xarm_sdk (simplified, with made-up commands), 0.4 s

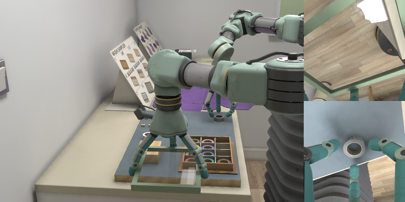R 346 -289 58, 0 0 -100, -87 -49 0, 53, tips 0 -34 147, 30 17 147, -30 17 146. L 537 278 135, 0 0 -100, -10 -100 0, 142, tips 0 93 140, 82 -48 138, -82 -47 138. Base. Camera 529 1103 578, 5 -95 -32, -100 -4 -4
right.set_servo_cartesian([346.1, -288.9, 57.6, 179.9, 0.0, -60.8])
right.set_gripper_position(315)
right.move_thumb(0.0, -34.3, 146.6)
right.move_index(29.8, 17.3, 146.7)
right.move_middle(-29.7, 17.2, 146.2)
left.set_servo_cartesian([536.5, 278.1, 134.7, -179.8, 0.2, -5.7])
left.set_gripper_position(850)
left.move_thumb(0.0, 92.8, 139.7)
left.move_index(81.8, -47.6, 138.1)
left.move_middle(-82.3, -47.3, 138.2)
base.move(0.0, 0.0, 0.0)

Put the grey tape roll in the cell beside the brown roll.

right.set_servo_cartesian([346.5, -288.4, 46.3, 179.8, -0.1, -60.8])
right.set_gripper_position(270)
right.move_thumb(0.0, -32.3, 146.6)
right.move_index(27.8, 16.3, 146.7)
right.move_middle(-28.7, 16.2, 146.2)
left.set_servo_cartesian([536.6, 278.0, 134.7, -179.8, 0.2, -5.7])
left.move_thumb(0.0, 90.8, 139.8)
left.move_index(75.7, -45.2, 141.2)
left.move_middle(-74.3, -45.3, 142.2)
